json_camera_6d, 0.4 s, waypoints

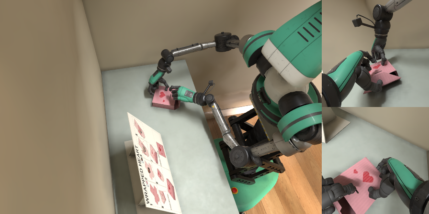R -7 -85 1555, 28 74 61, -95 32 5, 41, tips 15 8 117, 15 85 118, 6 44 74, -10 40 66, -21 39 59. L 84 -74 1511, -47 10 88, 80 47 37, 41, tips 15 -8 117, 15 -85 118, 6 -44 75, -10 -40 66, -21 -39 59. Base. Camera 1263, 0 -57 -82
{"right": {"position": [-0.007, -0.085, 1.555], "rotation": [0.154, 0.589, -0.793, -0.947, 0.317, 0.052], "gripper": 0.041, "thumb": [0.015, 0.008, 0.117], "index": [0.015, 0.085, 0.118], "middle": [0.006, 0.044, 0.074], "ring": [-0.010, 0.040, 0.066], "little": [-0.021, 0.039, 0.059]}, "left": {"position": [0.084, -0.074, 1.511], "rotation": [0.375, -0.878, 0.297, 0.802, 0.468, 0.372], "gripper": 0.041, "thumb": [0.015, -0.008, 0.117], "index": [0.015, -0.085, 0.118], "middle": [0.006, -0.044, 0.075], "ring": [-0.010, -0.040, 0.066], "little": [-0.021, -0.039, 0.059]}, "base": [0.000, 0.000, 0.000]}

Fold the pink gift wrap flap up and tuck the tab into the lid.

{"right": {"position": [-0.006, -0.084, 1.558], "rotation": [0.157, 0.590, -0.792, -0.947, 0.316, 0.048], "gripper": 0.038, "thumb": [0.012, 0.009, 0.118], "index": [0.015, 0.084, 0.117], "middle": [0.006, 0.044, 0.074], "ring": [-0.010, 0.040, 0.066], "little": [-0.022, 0.039, 0.058]}, "left": {"position": [0.060, -0.082, 1.508], "rotation": [0.375, -0.878, 0.297, 0.802, 0.468, 0.372], "gripper": 0.041, "thumb": [0.015, -0.009, 0.117], "index": [0.015, -0.085, 0.117], "middle": [0.006, -0.044, 0.075], "ring": [-0.011, -0.040, 0.066], "little": [-0.021, -0.039, 0.060]}, "base": [0.000, 0.000, 0.000]}
